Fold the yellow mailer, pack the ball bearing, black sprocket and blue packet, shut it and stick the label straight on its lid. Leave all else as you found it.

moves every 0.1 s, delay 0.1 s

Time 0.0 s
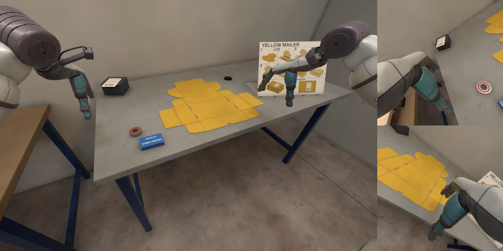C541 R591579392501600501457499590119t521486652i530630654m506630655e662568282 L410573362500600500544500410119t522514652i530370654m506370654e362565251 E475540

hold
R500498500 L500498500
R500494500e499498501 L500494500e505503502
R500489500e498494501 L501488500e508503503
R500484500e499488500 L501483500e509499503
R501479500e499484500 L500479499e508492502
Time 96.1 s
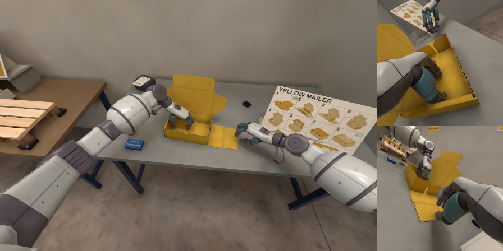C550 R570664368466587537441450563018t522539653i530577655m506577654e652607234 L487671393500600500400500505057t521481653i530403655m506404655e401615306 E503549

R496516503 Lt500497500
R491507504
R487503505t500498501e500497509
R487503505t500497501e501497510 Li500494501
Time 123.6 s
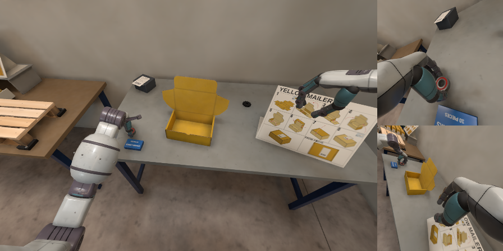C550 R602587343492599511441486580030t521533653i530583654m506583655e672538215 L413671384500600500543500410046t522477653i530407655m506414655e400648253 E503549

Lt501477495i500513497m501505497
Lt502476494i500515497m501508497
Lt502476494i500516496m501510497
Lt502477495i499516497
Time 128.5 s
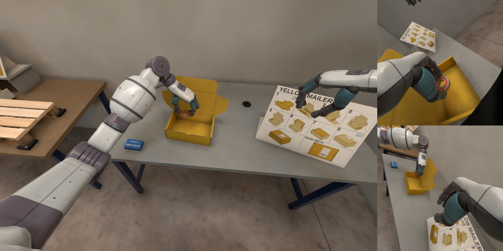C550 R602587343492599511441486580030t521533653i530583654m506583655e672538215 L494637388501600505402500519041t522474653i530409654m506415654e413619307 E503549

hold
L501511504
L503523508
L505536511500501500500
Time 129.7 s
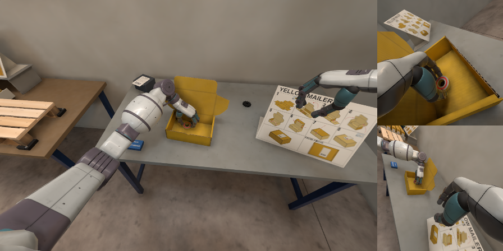C550 R602587343492599511441486580030t521533653i530583654m506583655e672538215 L496668394501600504402500520041t522474653i530409654m506415654e420625305 E503549

Lt500501500i500499500m500499500
hold
L499500500i500499500m500499500
Lt500501500i500499500m500499500
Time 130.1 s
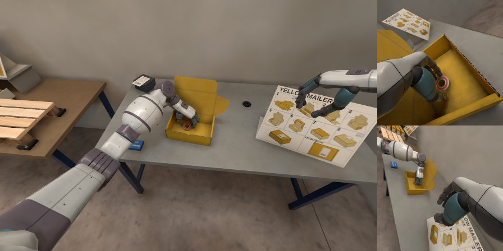C550 R602587343492599511441486580030t521533653i530583654m506583655e672538215 L496670394501600505402500520045t521476653i530408655m505413654e420625304 E503549

Lt500503500i500497500m500497500
L500500500t500506500i500493500m500491500
Lm500491500
Li500497500
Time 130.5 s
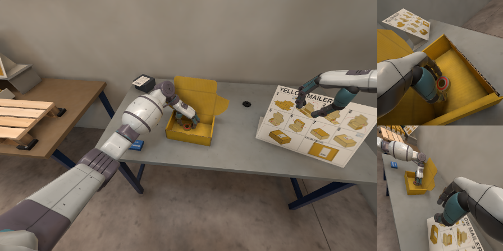C550 R602587343492599511441486580030t521533653i530583654m506583655e672538215 L496670394501600505402500520054t521480653i530402655m505407654e420625304 E503549

Li500501500
Li500502500
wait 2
R497504511500503500500t500497500i500504500m500504500 L500487500
R494508522500507500500t500493500i500507500m500507500 L500472499
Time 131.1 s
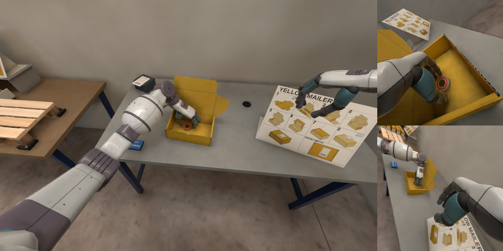C550 R602587343492599511441486580030t521533653i530583654m506583655e672538215 L496670394501600505402500520058t521482653i530402655m505403654e420625304 E503549

R491513534500511500500t500490500i500510500m500510500e497550535 L499457498
R490516541500514500500t500489500i500510500m500511500e492553543 L499451495
R489518545500515500500t500489500i500511500m500511500 L498447491
R490518545500516500500t500489500i500511500m500511500 L496447487
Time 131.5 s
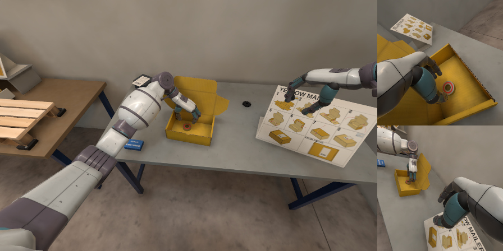C550 R599592355493599512452486587051t521523653i530594655m505594655e671555228 L496654393501600505402500520058t521482653i530402655m505403654e417622306 E503549

R492520544500516499500t500490500i500509500m500509500 L488451482499497500500
R493520544500516499500 L479457479499494499500
R494521544500515499500 L467465479499489498500
R495522544500515499500 L459471481499486497500e466507477
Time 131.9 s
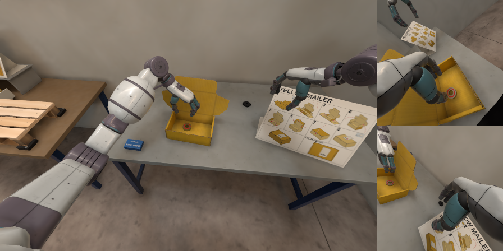C550 R596600373495599511472488595075t521511653i530605655m505606655e664574246 L491634386501600506401500516058t521482653i530402655m505403654e410620306 E503549

R497523544500515499500 L454474482499484497500e465507474
R498524544500516499500 L453475482499484497500
R501523544500516499500 L453474482499484497500
R502524543500515499500 L454474482499484497500
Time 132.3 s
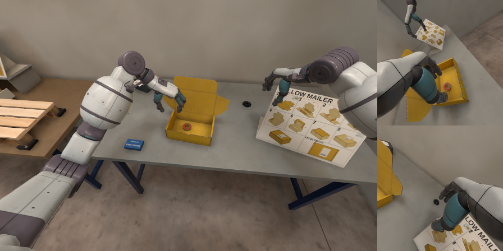C550 R595609390497599511493489599076t521510653i530606655m505606655e654586261 L475622379504600506400504495058t521482653i530402655m505403654e396622296 E503549

R503525543499515499500 L454474482499485498500
R504526543499515499500 L454475482499485498500
R505526543499515499500e471512533 L454475482499484498500e470497472
R507526542499515499500e471509531 L454475482499484497500
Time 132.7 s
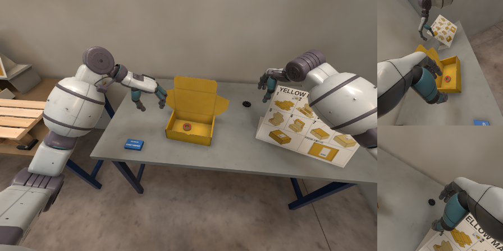C550 R596619407498600509514492599076t521510653i530606655m505606655e642594275 L456612371506600507404507473058t521482653i530402655m505403654e381621285 E503549

R508526541499515499500e470508531 L454474482499484497500
R509527541499514499500e468507531 L454474481499485498500
R510528541499514498500e467505531 L454475481499485498500
R512526541500514498500 L454474482499484498500
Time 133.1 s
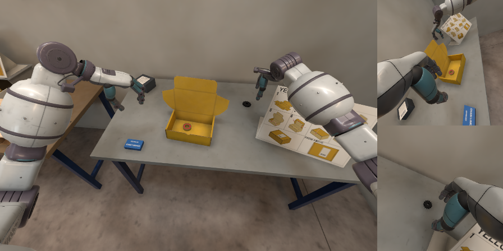C550 R599630424499600506533495594076t521510653i530606655m505606655e630597289 L437601364508599508413511452058t521482653i530403655m505403654e370619273 E503549

R512527540499514499500 L454475482499484498500
R513527538499513499500 L456475483500485498500e481493476
R511521532499511499500 L464479486500488498500e487495481
R509517523500508498500 L474485489499491498500e492497487
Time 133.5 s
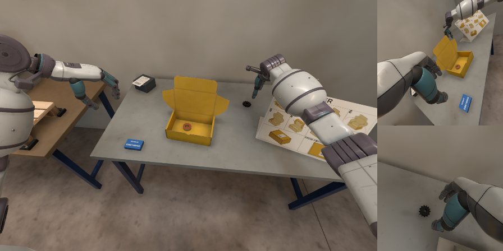C550 R604640440500600503550497586076t521510653i530606655m505606655e615596302 L419590356509599510426514434058t521482653i530403655m505403654e360615261 E503549

R505508513501505498500 L486492494499495500500
hold
hold
L501499500500500500500
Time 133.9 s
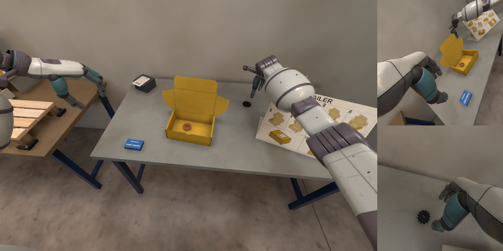C550 R606645446502600502557497582076t521510653i530606655m505606655e608595308 L412586353510599510432514428058t521482653i530403655m505403654e358615257 E503549

hold
hold
R496513503
R493527505
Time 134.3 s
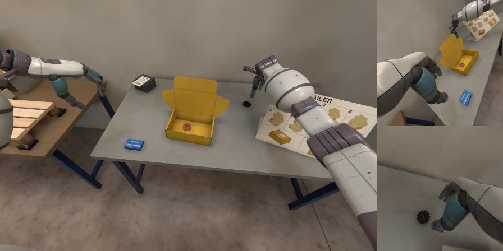C550 R606645446502600503557496582076t521510653i530606655m505606655e608595308 L412586353510599510432514428058t521482653i530403655m505403654e358615258 E503549

R489543506
R489548507
R492546504
R496538502
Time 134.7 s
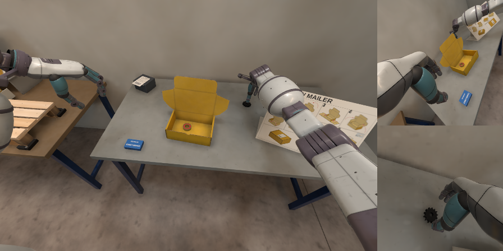C550 R603659448502600502557497582076t521510653i530606655m505606655e601599310 L412586353510599510432514428058t521482653i530403655m505403654e358615258 E503549

R499526500e492504501
R500518499
R501509499
Rt500501500
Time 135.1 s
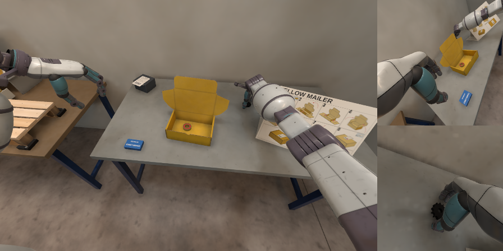C550 R602670449502600503557496582077t521509653i530606655m505606655e596600311 L412586353510599510432514428058t521482653i530403655m505403654e358615258 E503549

hold
hold
Rt500503500i500498500m500498500
Rt500506500i500495500m500495500
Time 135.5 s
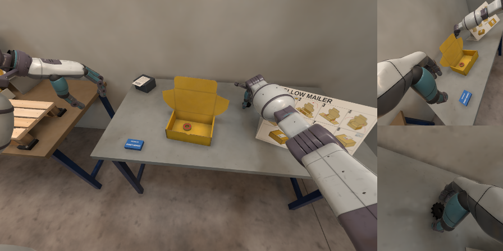C550 R602671449501600502557498582076t521510653i530606655m505606655e596600312 L412586353510599510432514428058t521482653i530403655m505403654e358615258 E503549

R500507500501500499500i500495500
Rt500506500i500495500m500495500
Rt500506500i500495500m500495500
Ri500495500m500495500
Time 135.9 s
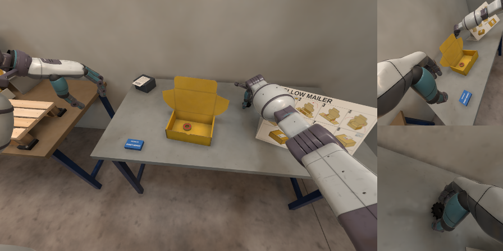C550 R602671449501600502557498582070t521510653i530600655m505602655e596600312 L412586353510599510432514428058t521482653i530403655m505403654e358615258 E503549

Ri500495500m500495500
Rt501507501i500495500m500495500
Ri500495500m500495500
Ri500495500m500495500
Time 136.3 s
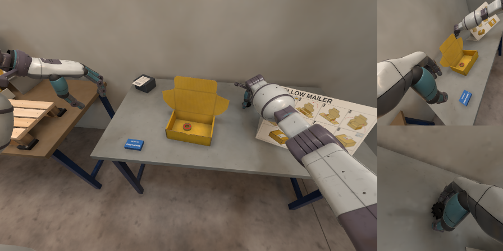C550 R601671449501600502557498582064t521511653i530594655m506596655e596600312 L412586353510599510432514428058t521482653i530403655m505403654e358615258 E503549

Ri500501500m500495500
Ri500502500m500495500
Rt501502500m500495500
Rt501508499i500494499m500499499
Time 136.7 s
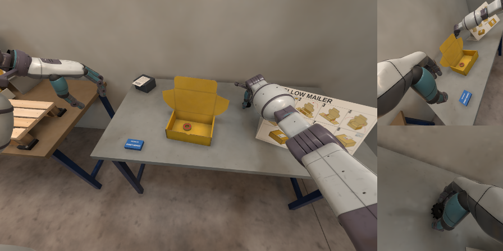C550 R602670449501600502557498582060t521511654i530593655m506590655e596600312 L412586353510599510432514428058t521482653i530403655m505403654e358615258 E503549

Rt501516499i500489499m500498499
Rt502523498i500487498m500496498
hold
Rt502521498i500489498m500493499
